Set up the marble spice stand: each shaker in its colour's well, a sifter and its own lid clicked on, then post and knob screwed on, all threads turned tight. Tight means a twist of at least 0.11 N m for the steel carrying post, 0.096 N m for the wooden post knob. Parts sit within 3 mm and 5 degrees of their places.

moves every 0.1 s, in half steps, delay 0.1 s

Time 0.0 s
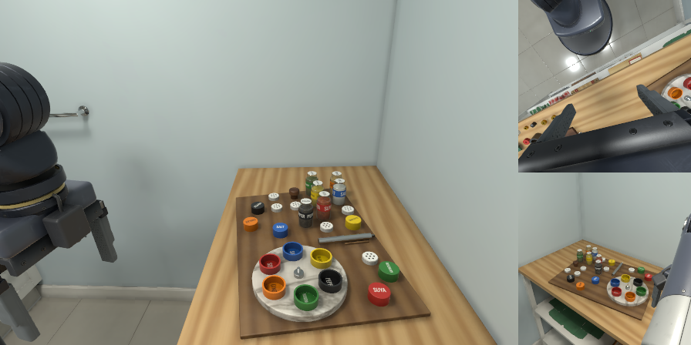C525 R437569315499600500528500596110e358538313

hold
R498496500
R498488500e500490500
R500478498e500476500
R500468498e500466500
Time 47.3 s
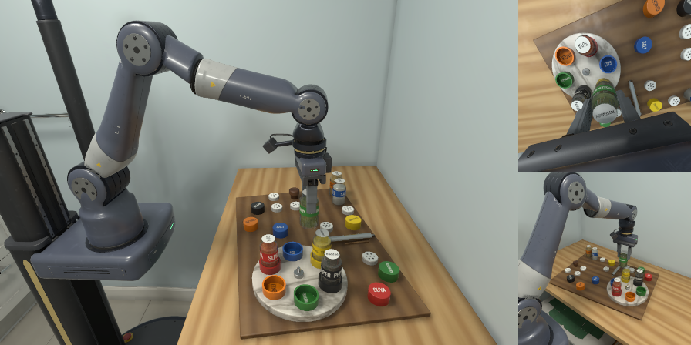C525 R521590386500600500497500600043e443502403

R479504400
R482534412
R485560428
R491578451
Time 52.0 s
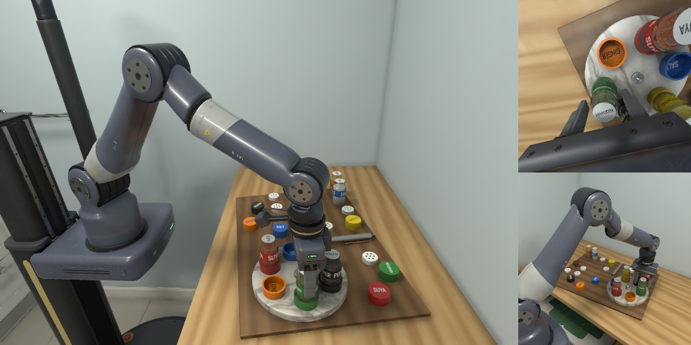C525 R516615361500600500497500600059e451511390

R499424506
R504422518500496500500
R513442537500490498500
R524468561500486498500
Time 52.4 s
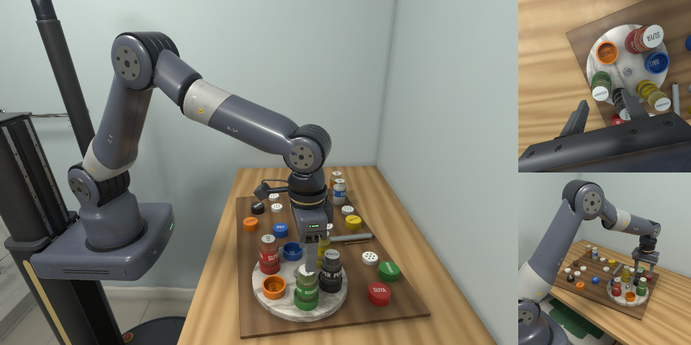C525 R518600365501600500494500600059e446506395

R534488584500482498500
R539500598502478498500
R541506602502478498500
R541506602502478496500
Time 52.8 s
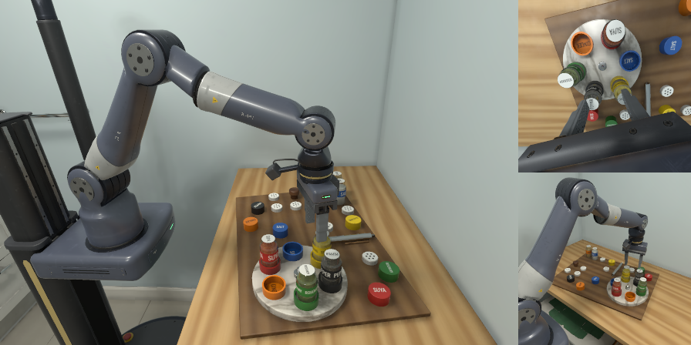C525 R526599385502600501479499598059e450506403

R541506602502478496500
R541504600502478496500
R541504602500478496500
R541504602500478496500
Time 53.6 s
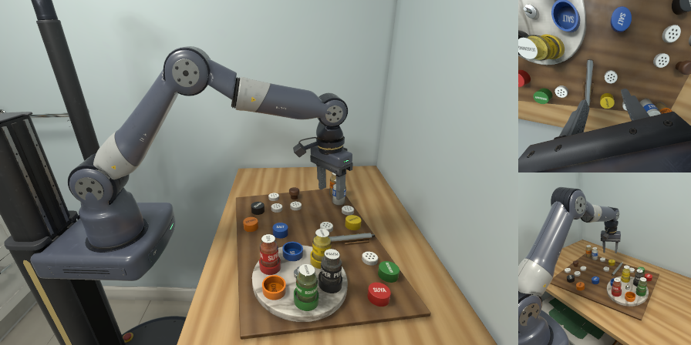C525 R545602429506600504448500585059e461517422

R541504602502478498500
R541504602502478496500
R539504598502478496500
R536504592502480496500
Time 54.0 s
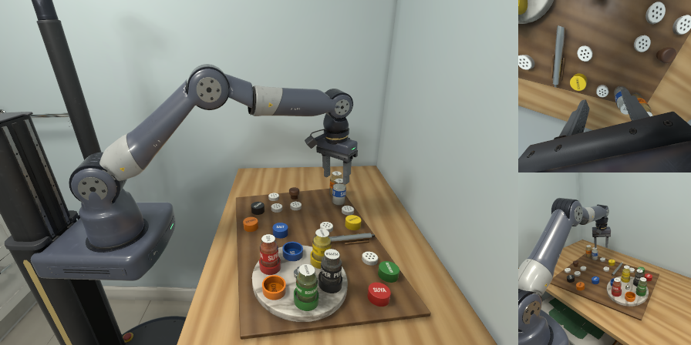C525 R555603452506600506434500575059e469529432

R531506579502482496500
R523510556502486496500
R512520527500494498500
R503520506
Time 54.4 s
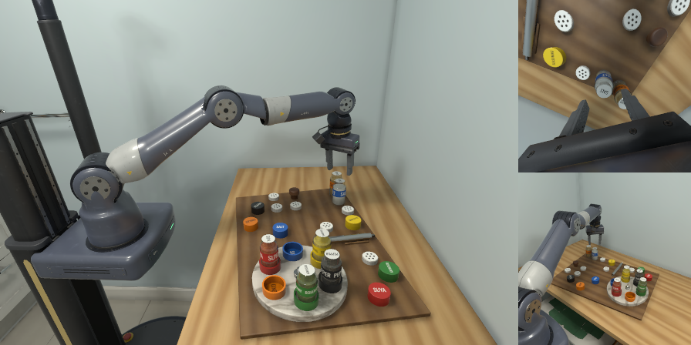C525 R560607465507599507427500569059e474541439

hold
hold
hold
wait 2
R496498496
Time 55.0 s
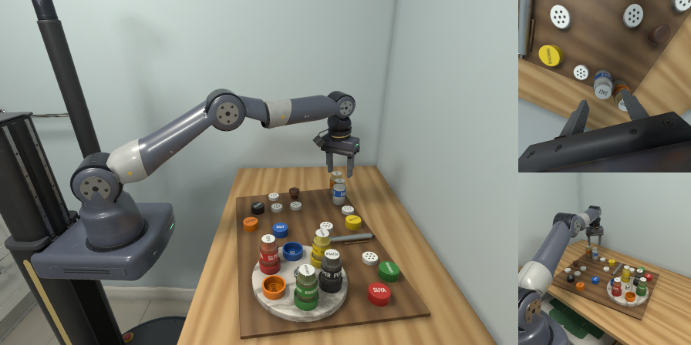C525 R560608465507599507427500569059e474542439

hold
R498498496
hold
hold
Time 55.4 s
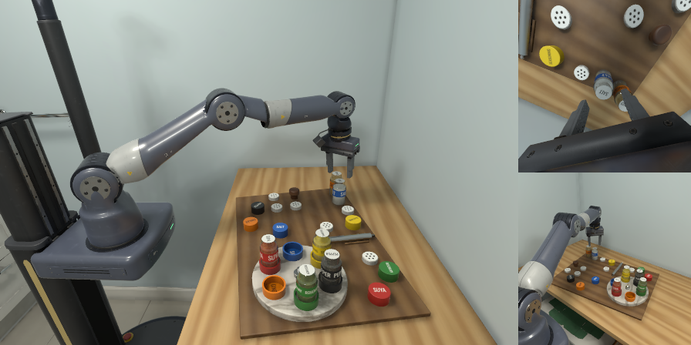C525 R560608464507599507427500569059e474541438

R498516498
R498536498
R498552498
R498558498
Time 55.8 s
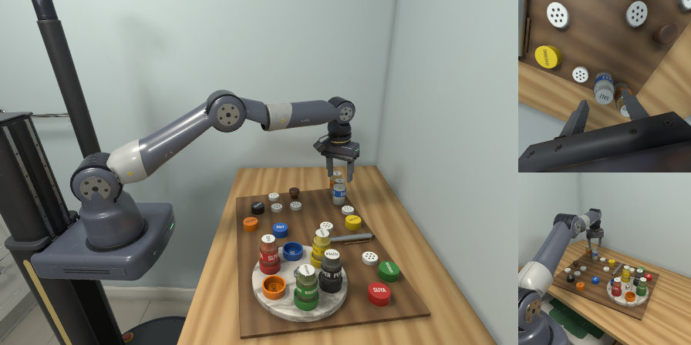C525 R560615464507599507427500569059e475543439

R500548498
R498532498
R498514498
R498502498
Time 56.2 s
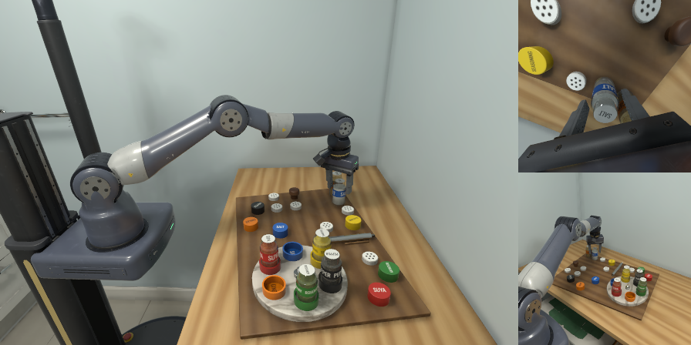C525 R560623464507599507427500569059e476546439

hold
hold
R498496500500500500479
hold
hold
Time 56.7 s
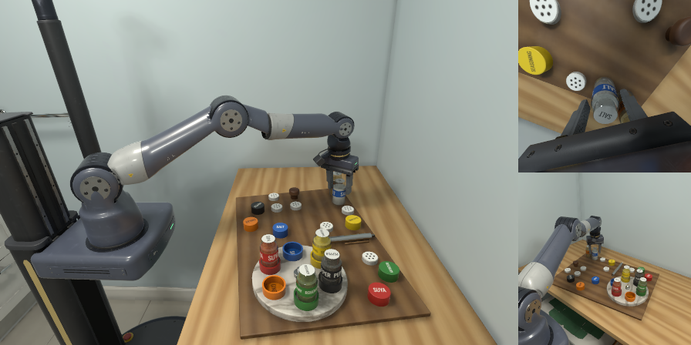C525 R560623464507599507427500569047e476546439

R498498498
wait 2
R496496498
R494480495
R491464489
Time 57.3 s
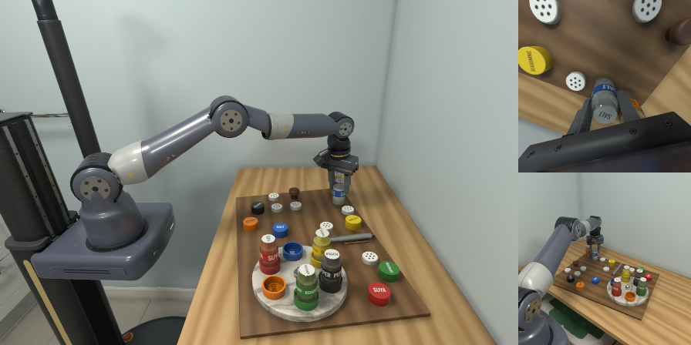C525 R560623464507599507427500569043e475545439

R480458474
R470462455
R456472436
R445482423
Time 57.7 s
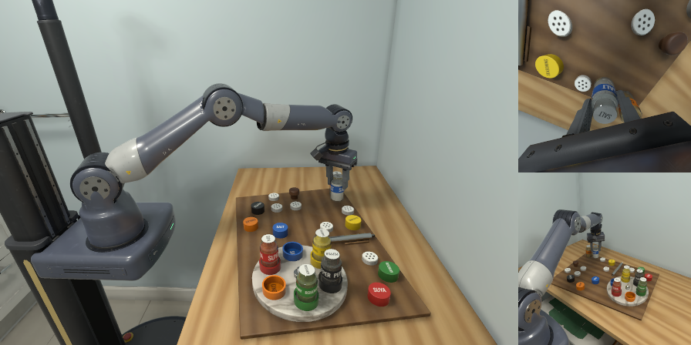C525 R556615457508599507427501569043e470532434

R440486416
R440488414
R440488414
R440488416
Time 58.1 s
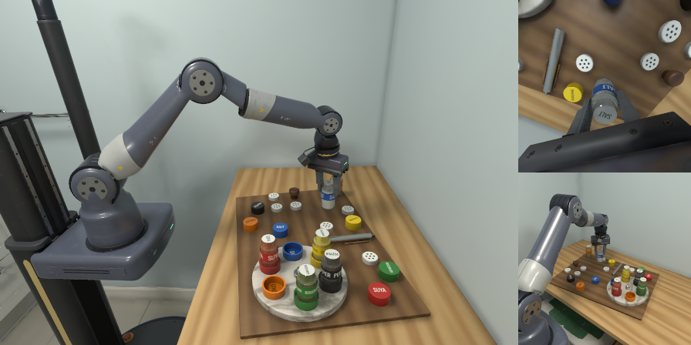C525 R543613440508599508427500569043e461517424

R438486414
R440488416
R442488414
R440488414
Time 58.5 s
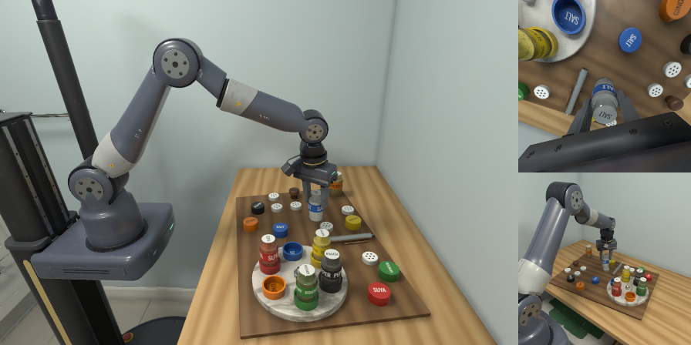C525 R530611421508599508427500569043e452507416

R440488416
R443488420
R450492431
R461498446
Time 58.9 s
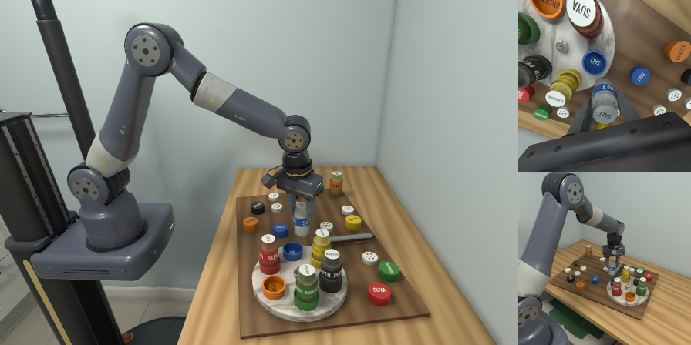C525 R518608403508599508427500569043e443501408

R477510468
R488518483
R495514493
hold
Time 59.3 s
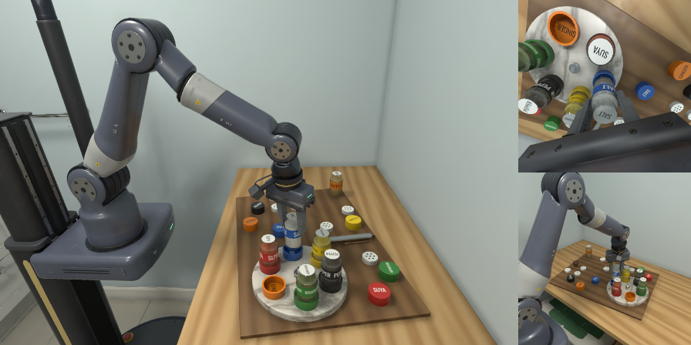C525 R514611397507599508427500569043e443501406

hold
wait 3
R500498502
hold
hold
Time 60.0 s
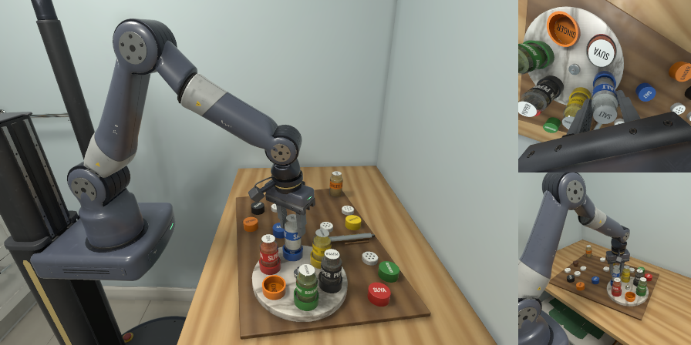C525 R514611398507599508427500569043e443501406

hold
R498500500
R496502500
R496504500
R496506500
